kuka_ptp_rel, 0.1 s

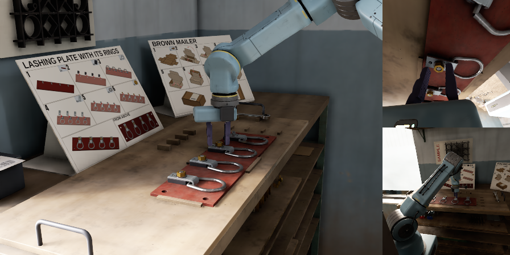R joints 40 53 41 86 -57 65 -125, 621 -161 869, 0 0 -100, -86 -51 0, 32. Torso joints 493. Base. Camera 256 816 1187, 41 -87 -26, -91 -42 -2

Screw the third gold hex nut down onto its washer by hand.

PTP_REL {A1 0.66, A2 0.75, A3 1.49, A4 -0.34, A5 -1.59, A6 1.24, A7 -6.81}
